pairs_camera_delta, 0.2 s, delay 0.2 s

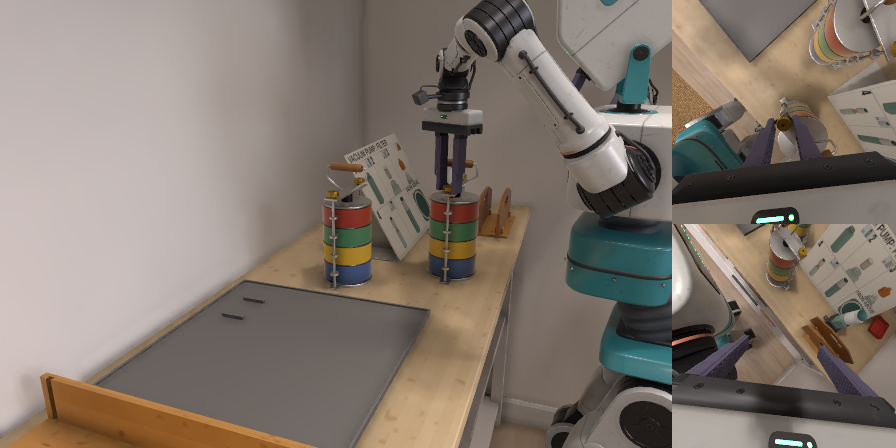R 596 -247 1355, -38 88 29, -32 -42 85, 128. L 247 -83 1216, 2 96 29, -60 -22 77, 33. Base. Camera 1376, -2 -95 -30

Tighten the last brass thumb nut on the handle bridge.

L: position x=+0 y=+0 z=+0 rotation rx=+0.0 ry=+5.8 rz=+1.8 grip=-32
